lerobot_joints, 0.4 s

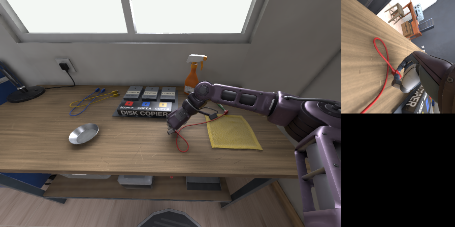R joints 98 26 -98 96 131 -60 -90, 432 60 15, 21 26 -94, -79 62 -1, 1, tips 14 28 90, 16 46 91, 6 37 53, -8 35 47, -18 35 43. Torso joints 461. Base. Head 11 42. Camera 133 15 388, 72 14 -68, 19 -98 0
{"j1.pos": 97.7, "j2.pos": 25.5, "j3.pos": -97.7, "j4.pos": 95.6, "j5.pos": 130.9, "j6.pos": -59.9, "j7.pos": -90.3, "grip.pos": 1, "thumb_x.pos": 14.5, "thumb_y.pos": 28.1, "thumb_z.pos": 90.0, "index_x.pos": 15.6, "index_y.pos": 45.8, "index_z.pos": 91.4, "middle_x.pos": 5.6, "middle_y.pos": 37.4, "middle_z.pos": 52.8, "ring_x.pos": -8.0, "ring_y.pos": 35.4, "ring_z.pos": 47.2, "little_x.pos": -18.1, "little_y.pos": 35.0, "little_z.pos": 43.0, "t1.pos": 460.6, "forward.pos": 0.0, "left.pos": 0.0, "turn_left.pos": 0.0, "pan.pos": 10.9, "tilt.pos": 42.4}

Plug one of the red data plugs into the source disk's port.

{"j1.pos": 97.0, "j2.pos": 24.2, "j3.pos": -98.0, "j4.pos": 96.7, "j5.pos": 129.6, "j6.pos": -57.7, "j7.pos": -88.5, "grip.pos": 0, "thumb_x.pos": 15.4, "thumb_y.pos": 33.3, "thumb_z.pos": 87.1, "index_x.pos": 16.7, "index_y.pos": 40.0, "index_z.pos": 88.2, "middle_x.pos": 5.6, "middle_y.pos": 37.4, "middle_z.pos": 52.7, "ring_x.pos": -8.1, "ring_y.pos": 35.5, "ring_z.pos": 47.0, "little_x.pos": -17.9, "little_y.pos": 35.0, "little_z.pos": 43.0, "t1.pos": 460.6, "forward.pos": -0.2, "left.pos": 0.0, "turn_left.pos": 0.0, "pan.pos": 10.9, "tilt.pos": 42.4}
